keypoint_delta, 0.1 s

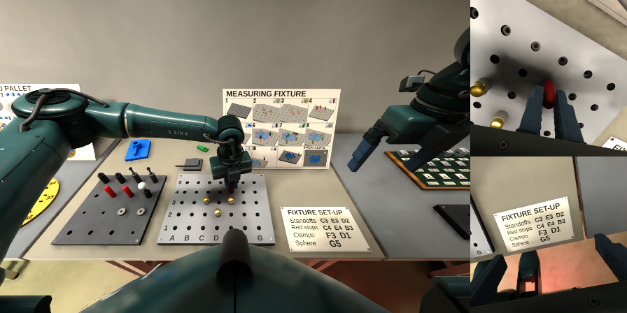R 306 236 221, 0 100 0, 100 0 0, 110. L -12 419 301, 0 100 0, 97 0 26, 15. Base. Head 0 44. Camera 479, 0 69 72, 100 0 0

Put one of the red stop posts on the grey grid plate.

R500500500 L500501500513499504486500497
